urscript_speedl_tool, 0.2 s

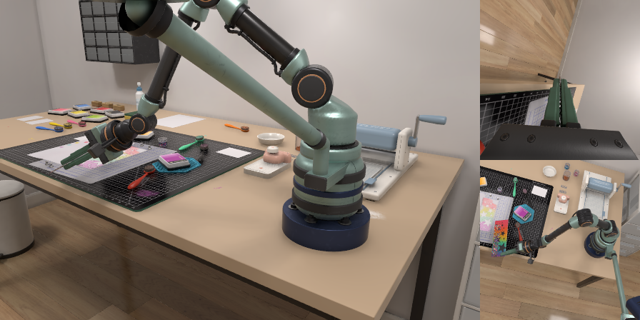R -408 298 868, -86 47 22, -46 -88 11, 1. Camera 395, 0 32 95, 100 0 0

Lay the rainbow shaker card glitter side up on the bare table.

speedl(in_tool([-0.011, -0.002, -0.030, 0.17, 0.00, -0.25]), a=5)
rq_move(255)
